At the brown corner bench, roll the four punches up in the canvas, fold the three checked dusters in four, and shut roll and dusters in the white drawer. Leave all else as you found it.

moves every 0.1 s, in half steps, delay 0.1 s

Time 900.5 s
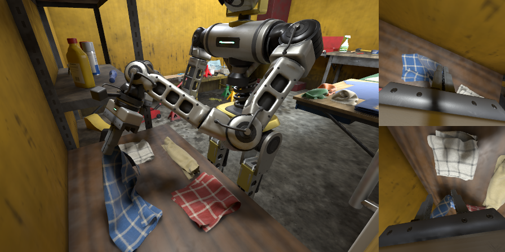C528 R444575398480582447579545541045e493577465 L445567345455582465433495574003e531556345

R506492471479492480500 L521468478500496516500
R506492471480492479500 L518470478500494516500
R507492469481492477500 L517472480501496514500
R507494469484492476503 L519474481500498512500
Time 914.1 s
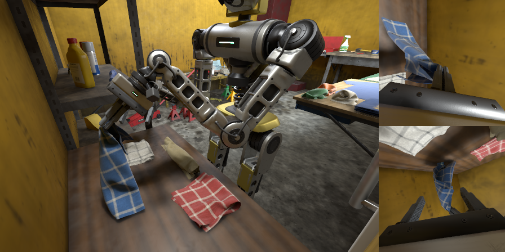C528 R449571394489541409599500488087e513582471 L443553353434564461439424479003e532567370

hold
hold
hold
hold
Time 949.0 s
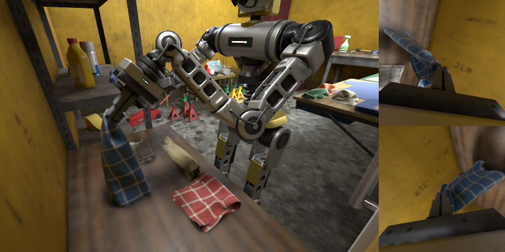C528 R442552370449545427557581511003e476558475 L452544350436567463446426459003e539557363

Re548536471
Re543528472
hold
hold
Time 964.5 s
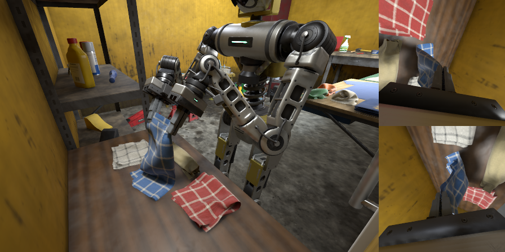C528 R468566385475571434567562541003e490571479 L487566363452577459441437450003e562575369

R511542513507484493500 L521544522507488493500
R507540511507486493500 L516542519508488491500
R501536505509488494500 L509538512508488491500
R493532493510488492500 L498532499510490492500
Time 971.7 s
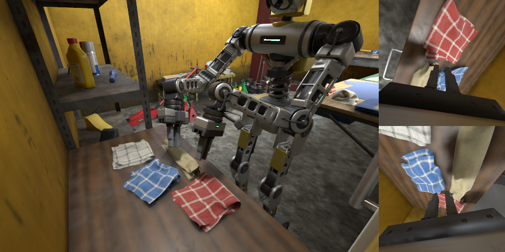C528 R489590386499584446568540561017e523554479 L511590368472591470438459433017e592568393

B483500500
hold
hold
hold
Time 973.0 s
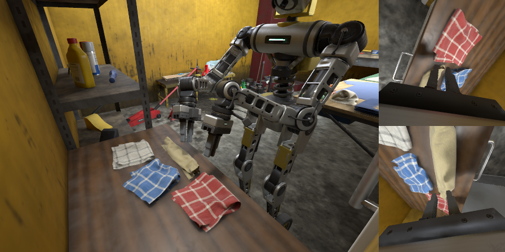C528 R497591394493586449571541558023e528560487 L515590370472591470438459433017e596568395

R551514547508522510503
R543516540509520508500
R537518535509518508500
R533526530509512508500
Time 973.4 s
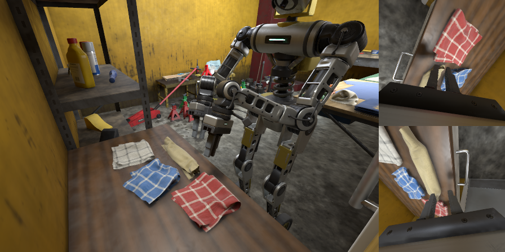C528 R509594405477588457577543547030e536568497 L515590370472591470438459433017e596568395

R534536525507506507500
R530548520506504506500
R529562518506502506500
R526574516506502506500
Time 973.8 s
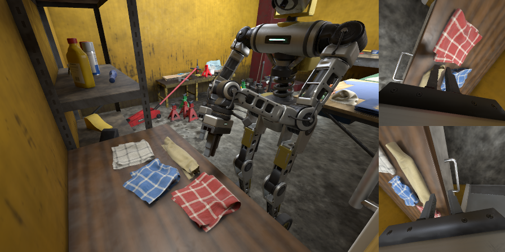C528 R515601410471588463577545545030e539572500 L515590370472591470438459433017e596568395

R520578512505502508500
R515568507506500506500
R511550502502500504500
R504526500
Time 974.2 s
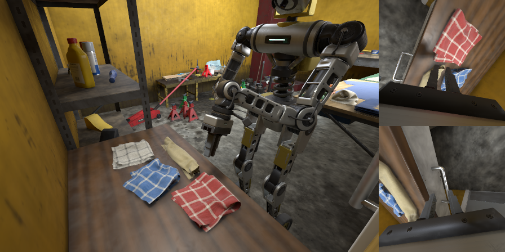C528 R520618413466588467575547547030e545575503 L515590370472591470438459433017e596568395

R500508500
hold
hold
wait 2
R500498500
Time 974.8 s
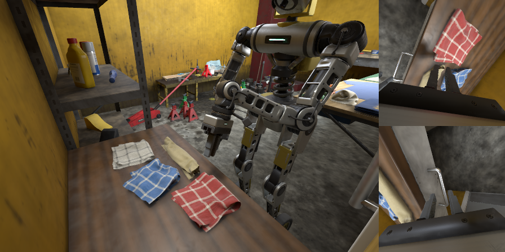C528 R520620413465588467575547546030e546575503 L515590370472591470438459433017e596568395

hold
hold
hold
R493516496502502501500
R487530490
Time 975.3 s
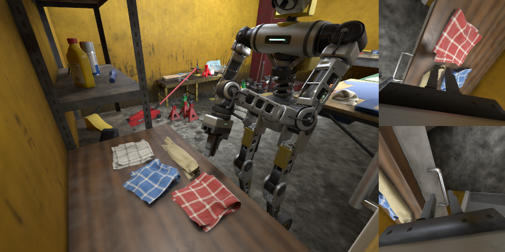C528 R520620413465588467575547546030e546575503 L515590370472591470438459433017e596568395

R486536489502500501500
R486534489
R487534490501500503500
R487536490
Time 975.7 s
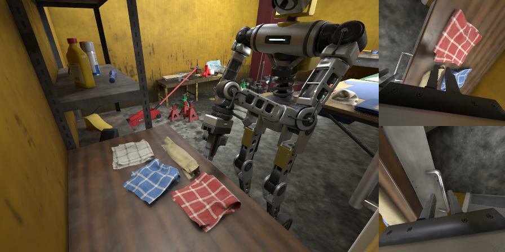C528 R517628410464588468575547546030e546575499 L515590370472591470438459433017e596568395

R486536489
R487532490
R491518495
R498506499499500502500
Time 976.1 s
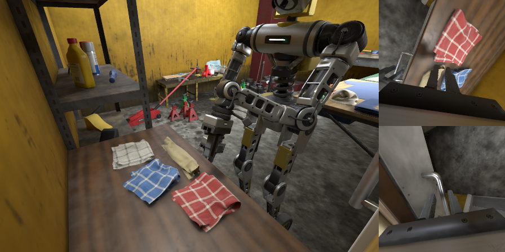C528 R514635408464588469575548546030e546574496 L515590370472591470438459433017e596568395

hold
hold
R500498500500500500477
hold
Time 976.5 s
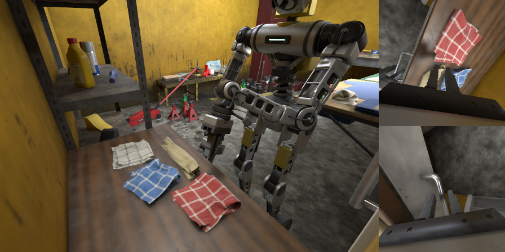C528 R514636408463587468574548546030e546574495 L515590370472591470438459433017e596568395

R500500500
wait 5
R500500500
R503500502
R507498504
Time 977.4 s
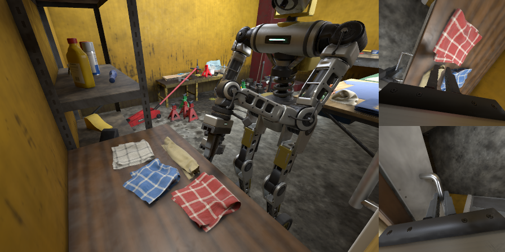C528 R514636408463587468574548546012e547574496 L515590370472591470438459433017e596568395

R512500507501500498500
R514500508
R514498508
R514498508
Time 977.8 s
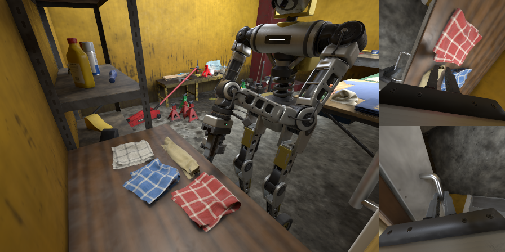C528 R516636409463587468574548546012e547575497 L515590370472591470438459433017e596568395

R514498508
R514498508501500498500
R512498507
hold
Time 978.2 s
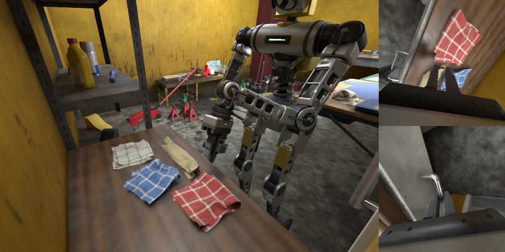C528 R518636410463588469575548546012e548576498 L515590370472591470438459433017e596568395

R505498503
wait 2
R510498506502500497500
R520498512
R531498519503500495500
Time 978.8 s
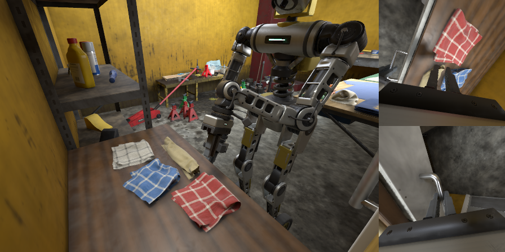C528 R520636411464588469575547547012e549576500 L515591370472591470438459433017e596568395

R536500522504500493500
R538500523505500491500
R539500524505500491500
R539500524504500493500
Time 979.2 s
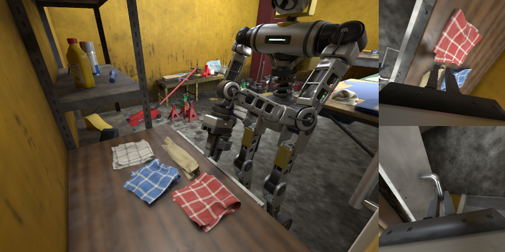C528 R526636415468590471577543548012e550577502 L515591370472591470438459433017e596568395

R538498523504500493500
R538500523504500493500
R538500523504500493500
R538500523507500493500
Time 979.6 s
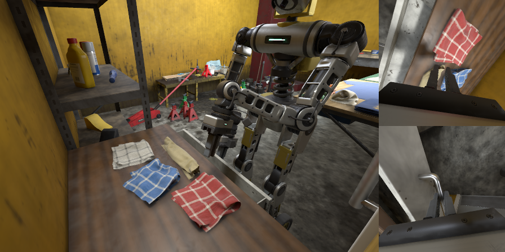C528 R534636420472592474579538549012e553579506 L515591370472591470438459433017e596568395

R538500523507500493500
R538498523504498493500
R538498523504498493500
R537498525504500493500
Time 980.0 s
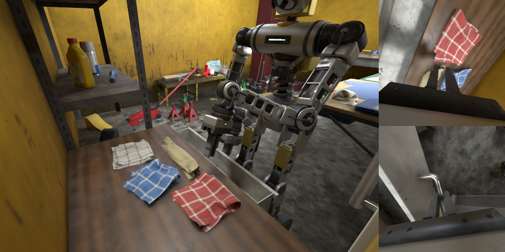C528 R541636425476594477580533550012e556580510 L515591370472591470438459433017e596568395

R537498525504500493500
R537498525507498493500
R535498524507498493500
R528498519
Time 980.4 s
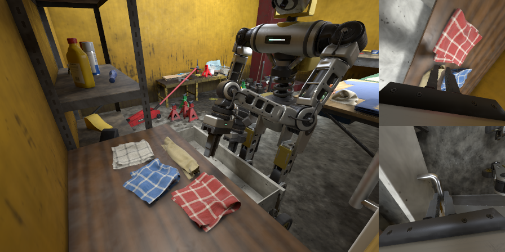C528 R550636430482596480582526551012e559581514 L515591370472591470438459433017e596568395

R521498515504498498500
R511498509
hold
hold
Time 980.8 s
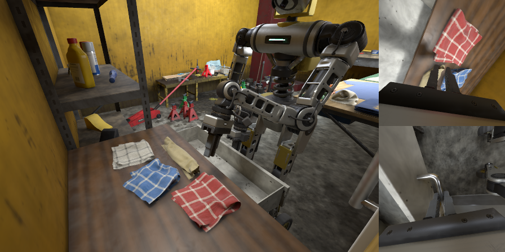C528 R554636432484597481582524552012e560581515 L515590370472591470438459433017e596568395

hold
R504500505503500499500
R509500508504500498500
R513500510
R511500509504498498500
R511500509
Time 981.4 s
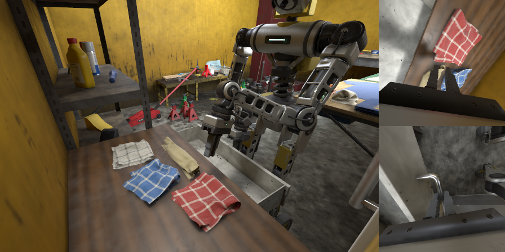C528 R555636433485597482583523552012e561581515 L515590370472591470438459433017e596568395

R511500509504498498500
R513500510
R511500509504498498500
R511500509505498496500
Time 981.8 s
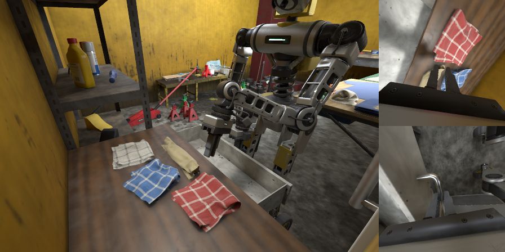C528 R557636434486597482583521552012e562581516 L515591370472591470438459433017e596568395

R511500509
R513500510504498498500
R513500510
R512500512504498498500
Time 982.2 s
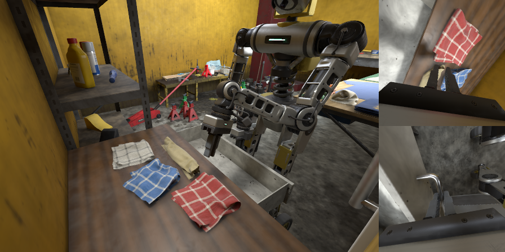C528 R559636436488598484583519552012e562581517 L515591370472591470438459433017e596568395

R510500511504498498500
R510500511504498498500
R510500511504498498500
R512500512504498498500e493498503
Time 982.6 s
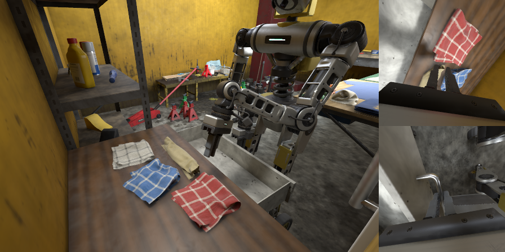C528 R562636437490598485583517552012e563581518 L515591370472591470438459433017e596568395

R512500512504498498500e492498502
R510500511504498498500e495498501
R510500511504498498500e495500501
R510500511504498498500e495500501
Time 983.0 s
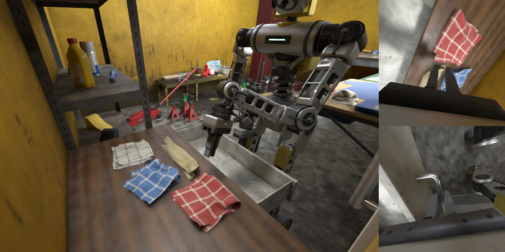C528 R564636439491599486584515553012e563581518 L515590370472591470438459433017e596568395

R510502511504498498500e495498501
R510502511504498498500e495498501
R510502511504498498500e495500501
R510502511504498498500e495500501
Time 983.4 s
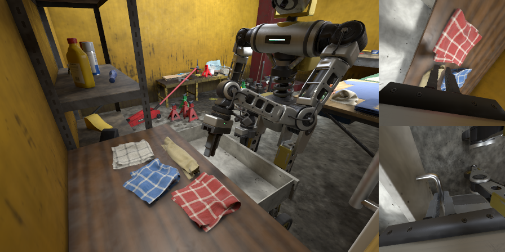C528 R567636440493599487584513553012e562581519 L515590370472591470438459433017e596568395

R510502511504498498500e495498501
R512502512505498496500e495498501
R512502512e495498501
R509502512505498499500e495500501
